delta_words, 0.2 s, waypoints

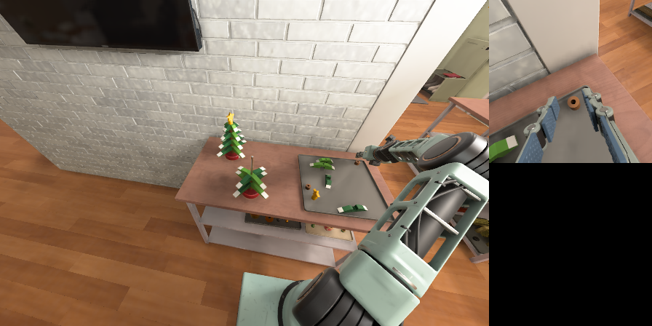R 647 602 646, 28 70 65, 92 0 -40, 42. Base. Camera 687, 0 71 71, 100 0 0

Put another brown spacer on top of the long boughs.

R right 6 down 46 away 14 tipaway 0 B500500500
